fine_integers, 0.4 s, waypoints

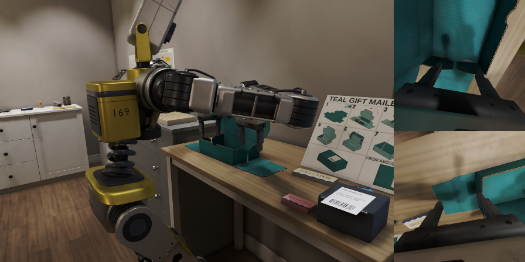R 405 -95 99, 9 3 -100, -1 100 3, 81. L 425 200 79, -1 0 -100, -100 0 1, 79. Base. Camera -278 -805 386, 52 83 -23, 84 -54 -4
40483,-9452,9900,-69,30545,486,8087,42544,19959,7940,22112,-22200,-128,7914,0,0,0

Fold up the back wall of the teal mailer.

43816,-14990,5841,-41,30602,472,8087,42261,20113,6647,22089,-22135,-183,7939,-46,-1,5
